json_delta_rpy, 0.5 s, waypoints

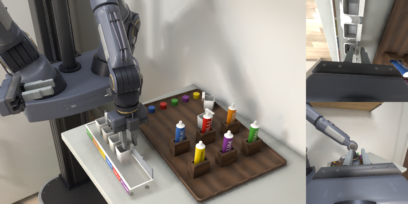R 418 -214 317, 42 90 15, 91 -42 0, 26. L 466 -20 76, 0 0 -100, 7 100 0, 22. Base. Camera 1215 -418 782, -70 45 -55, 55 83 -2

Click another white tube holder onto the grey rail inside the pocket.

{"right": {"position": {"x": 0.1, "y": 0.0, "z": -0.1}, "rotation": {"roll": -0.1, "pitch": 0.1, "yaw": 0.0}}, "left": {"position": {"x": 0.4, "y": 37.4, "z": 55.8}, "rotation": {"roll": 0.0, "pitch": -0.1, "yaw": -0.8}}, "base": {"forward": 0.1, "left": 0.0, "turn_left": 0.0}}
